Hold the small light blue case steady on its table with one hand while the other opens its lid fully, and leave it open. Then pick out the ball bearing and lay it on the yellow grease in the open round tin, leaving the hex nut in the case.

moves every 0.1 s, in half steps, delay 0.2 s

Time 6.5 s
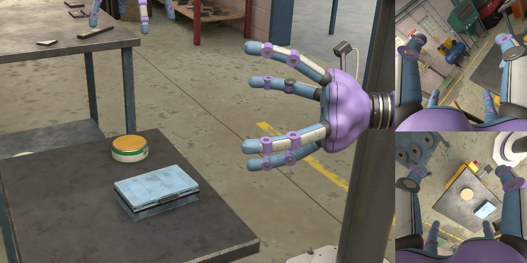C527 R456585578500600500538500408196t500390679i609500679m500609679r391500679 L525586430401507514514492599195t500610679i610500679m500390679r390500679

hold
R493506496494500500500
R483518490483500498500
R473530484472500497500
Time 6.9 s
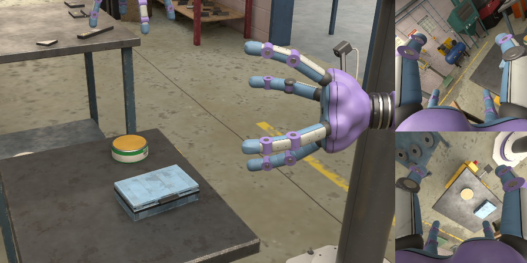C527 R456585578500600500539500408196t500390679i609500679m500609679r391500679 L525586430401507514514492599195t500610679i610500679m500390679r390500679

R468538481464500497500
R466544482460500498500
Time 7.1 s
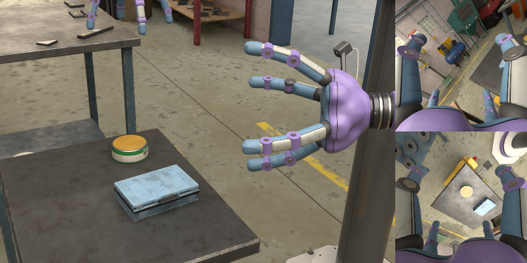C527 R454588576502599489539489408196t500390679i609500679m500609679r391500679 L525586430401507514514492599195t500610679i610500679m500390679r390500679

R469548485458502496500
R476552487460502496500
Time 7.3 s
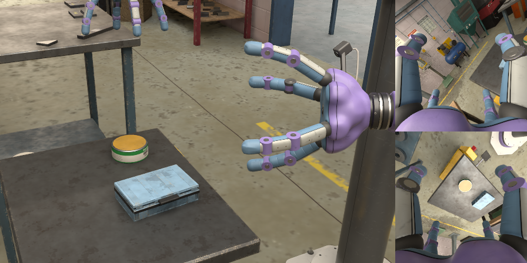C527 R450592573503597475538476411196t500390679i609500679m500609679r391500679 L525586430401507514514492599195t500610679i610500679m500390679r390500679

R483556490460502498500
R488556495461504500500
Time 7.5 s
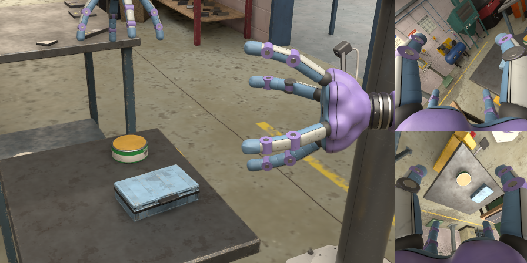C527 R448597571505592461537462415196t500390679i609500679m500609679r391500679 L525586430401507514514492599195t500610679i610500679m500390679r390500679

R495554497463504499500
R501552496465504501500 L500500500
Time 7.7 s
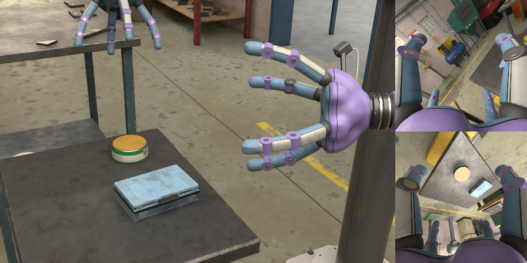C527 R447602570505588452537454419196t500390679i609500679m500609679r391500679 L525586430401507514514492599195t500610679i610500679m500390679r390500679

R505548495469506502500
R505544497472508503500
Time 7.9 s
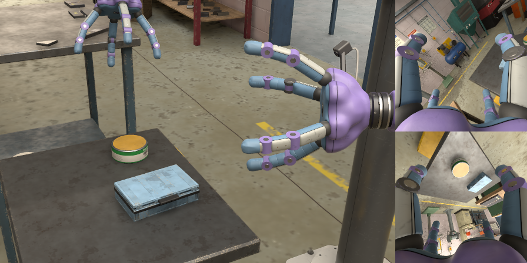C527 R447607570505580441535443426196t500390679i609500679m500609679r391500679 L524586430401507514514492599195t500610679i610500679m500390679r390500679

R508544498472510505500
R509544496473514509500 L499504502502500500500
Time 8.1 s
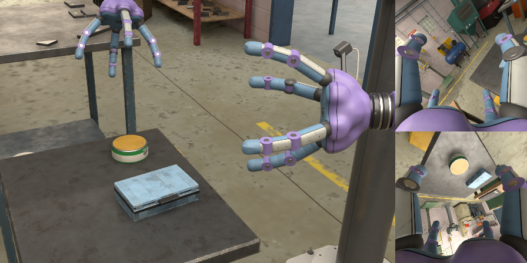C527 R447612569503572430534434433196t500390679i609500679m500609679r391500679 L525586430401507514514492599195t500610679i610500679m500390679r390500679

R509544496476518510500 L497508505506502499500
R513544493480518511500 L496514509510504498500
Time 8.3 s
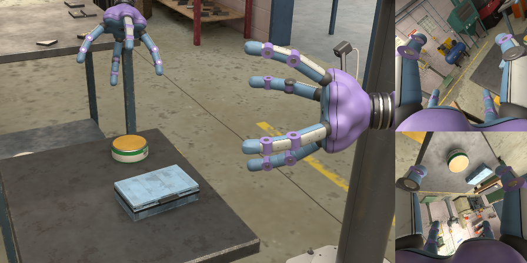C527 R448616568500566425533429437196t500390679i609500679m500609679r391500679 L525586430401507514514492599195t500610679i610500679m500390679r390500679

R516544492484520510500 L495518514514504497500
R518542489488520509500 L494526516517504496500
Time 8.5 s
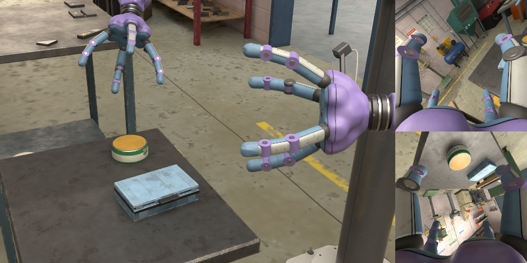C527 R449620568492560420532426441196t500390679i609500679m500609679r391500679 L524587431401507515514489598195t500610679i610500679m500390679r390500679

R521538486494520510500 L492532518521506495500
R526536481497522511500 L491534523525508494500
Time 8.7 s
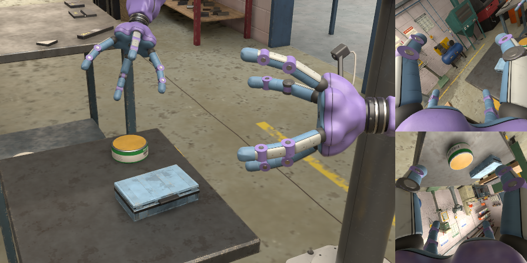C527 R451625567482554418530423443196t500390679i609500679m500609679r391500679 L523590433402508518516482597195t500610679i610500679m500390679r390500679

R535538475499524513500 L492538525527508493500
R538534470500526515500 L492538527527508493500
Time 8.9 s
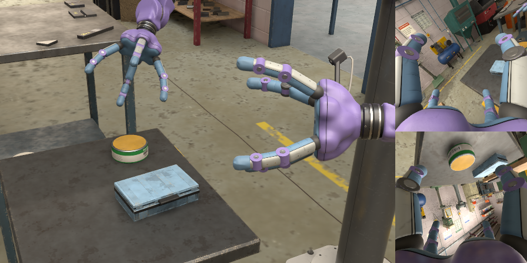C527 R452628565476552418529424443196t500390679i609500679m500609679r391500679 L523593435402508520517475595195t500610679i610500679m500390679r390500679

R536526464500526516500 L492536525525508494500
R531520461501528518500 L491536523525508494500
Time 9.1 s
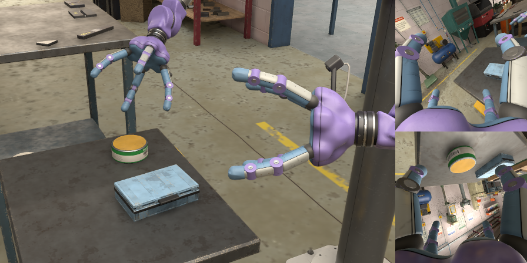C527 R456632563466551421528425440196t500390679i609500679m500609679r391500679 L522597437403508524519465592195t500610679i610500679m500390679r390500679

R525510459501528518500 L491534523525508494500
R516504459502528516500 L494532524523506494500
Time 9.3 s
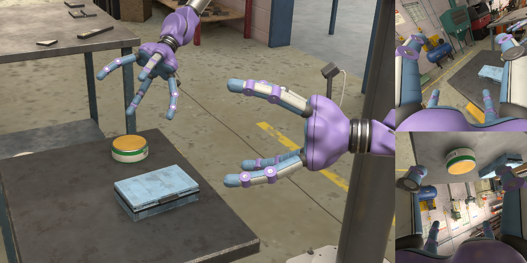C527 R460635558453547425526427437196t500390679i609500679m500609679r391500679 L521601441404508528522454586195t500610679i610500679m500390679r390500679

R508500459503530514500 L494534524523506492500
R503496456505532511500 L492536527525508492500
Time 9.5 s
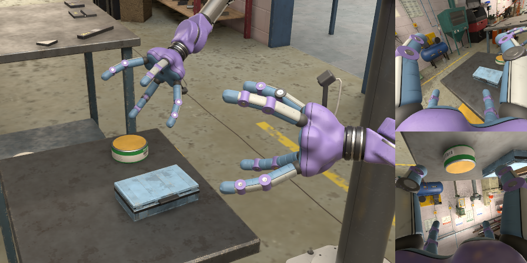C527 R461635554443544431524429434196t500390679i609500679m500609679r391500679 L520605443405507531523446581195t500610679i610500679m500390679r390500679

R498496451507532504500 L490536527527508493500
R495498448510532498500 L492536527527508493500
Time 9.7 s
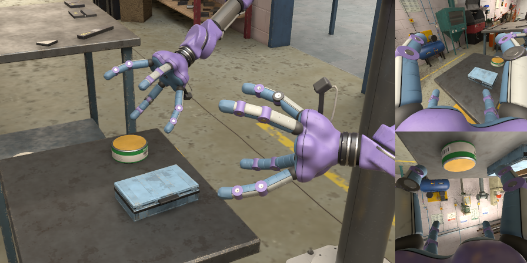C527 R461635549433543439520431430196t500390679i609500679m500609679r391500679 L519609446406507534523439576195t500610679i610500679m500390679r390500679

R496500443512528491500 L493538529527508491500
R498504436514524484500 L493538529529508491500
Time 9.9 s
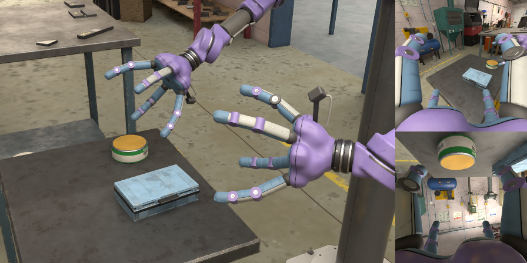C527 R461635546428544446513433427196t500390679i609500679m500609679r391500679 L519611449407505536524433570195t500610679i610500679m500390679r390500679

R501506430514518476500 L493540531529508491500
R505508422513512470500 L493538531529508491500
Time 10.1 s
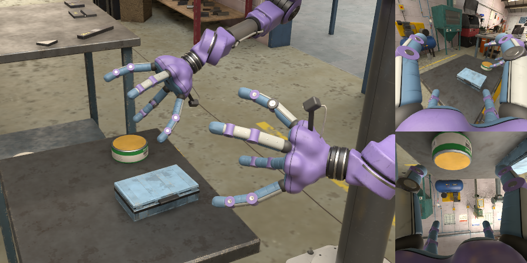C527 R460635538425551457501437423196t500390679i609500679m500609679r391500679 L518616452409504540523423560195t500610679i610500679m500390679r390500679

R507508416514504466500 L493536531529508491500
R512508410515498463500 L493538531529508491500
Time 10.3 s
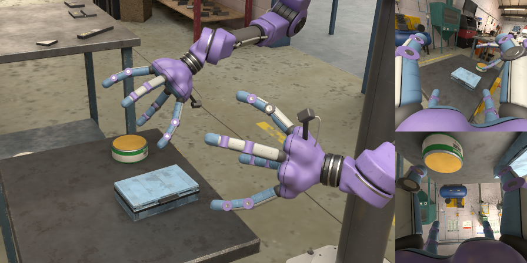C527 R461636530429560464491441420196t500390679i609500679m500609679r391500679 L517620456410502543522417551195t500610679i610500679m500390679r390500679

R515506412515494463500 L496538532527508491500
R516508416515492463500 L496536532527508491500
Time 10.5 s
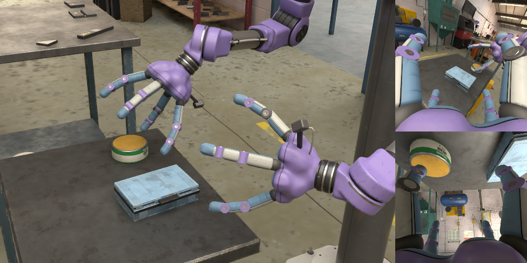C527 R462637523435568466485445418196t500390679i609500679m500609679r391500679 L516623458411501545521412543195t500610679i610500679m500390679r390500679

R513512422515490463500 L495532530527506491500
R512516427518490465500 L496530526523506492500
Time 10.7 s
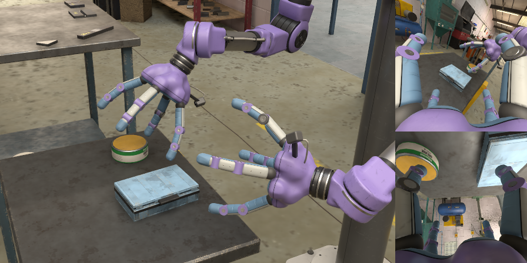C527 R464638514446578469481452414196t500390679i609500679m500609679r391500679 L516627462412499548520408534195t500610679i610500679m500390679r390500679

R514520434518490465500 L498524523519504493500
R515526438518490465500 L499518519515504494500
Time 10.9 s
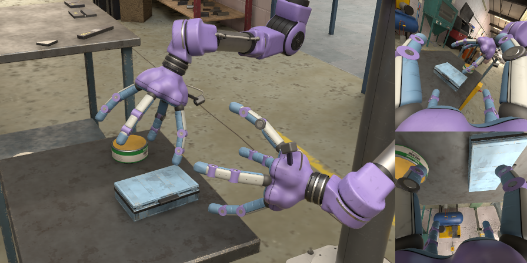C527 R466641504460588473478462410196t500390679i609500679m500609679r391500679 L515631466413496550517404522195t500610679i610500679m500390679r390500679

R518530448518492465500 L500516515511504495500
R523532453520494466500 L498510509509502496500
